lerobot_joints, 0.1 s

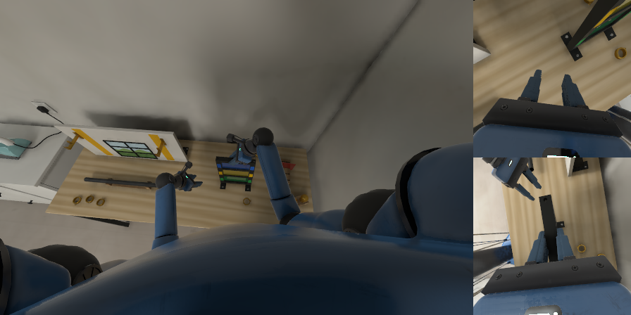R joints -9 2 113 28 -100 122, 457 -53 291, 13 49 -86, 97 -25 0, 22. L joints 4 -7 94 27 -72 116, 450 145 132, 29 -41 -87, -82 -57 0, 42. Torso joints 842. Base. Camera 95 -11 989, 47 -8 -88, -16 -99 0
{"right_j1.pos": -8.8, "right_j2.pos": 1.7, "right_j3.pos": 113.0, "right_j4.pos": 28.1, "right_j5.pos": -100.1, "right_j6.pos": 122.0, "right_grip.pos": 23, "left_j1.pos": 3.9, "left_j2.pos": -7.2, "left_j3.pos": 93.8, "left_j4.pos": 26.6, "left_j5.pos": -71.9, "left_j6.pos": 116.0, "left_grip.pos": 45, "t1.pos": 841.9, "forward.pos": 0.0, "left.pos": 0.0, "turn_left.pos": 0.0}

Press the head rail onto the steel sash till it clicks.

{"right_j1.pos": -9.1, "right_j2.pos": 1.9, "right_j3.pos": 112.8, "right_j4.pos": 27.6, "right_j5.pos": -100.3, "right_j6.pos": 122.2, "right_grip.pos": 51, "left_j1.pos": 3.9, "left_j2.pos": -7.2, "left_j3.pos": 93.6, "left_j4.pos": 26.6, "left_j5.pos": -71.8, "left_j6.pos": 115.9, "left_grip.pos": 45, "t1.pos": 842.3, "forward.pos": 0.0, "left.pos": 0.1, "turn_left.pos": 0.0}
